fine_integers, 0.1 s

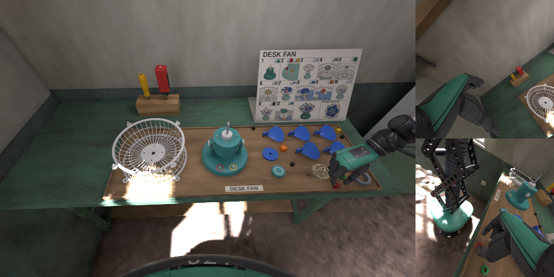R 360 -430 881, -21 -1 -98, -4 100 0, 15, tips 16 24 124, 16 65 125, 6 43 74, -10 40 65, -21 39 59. L 460 391 1487, 1 0 -100, -100 0 -1, 96, tips 15 12 123, 21 -106 124, 4 -106 125, -13 -107 122, -28 -104 102. Base. Head 0 49. Camera 88 0 1426, 64 0 -77, 0 -100 0
36049,-43005,88147,636,-29310,75,1531,1555,2367,12419,1590,6489,12488,635,4307,7379,-982,4017,6544,-2094,3882,5934,45971,39094,148694,-22172,22170,-142,9600,1501,1199,12308,2110,-10566,12423,395,-10620,12530,-1256,-10691,12154,-2815,-10438,10222,0,0,0,4,8496

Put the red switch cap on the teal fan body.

36084,-43056,88092,643,-29293,46,464,1547,2957,12275,1594,6154,12371,640,4316,7307,-986,4008,6443,-2080,3932,5851,46017,39094,148674,-22174,22173,-138,9600,1501,1199,12308,2110,-10566,12423,395,-10620,12530,-1256,-10691,12154,-2815,-10437,10222,1,-5,0,6,8486
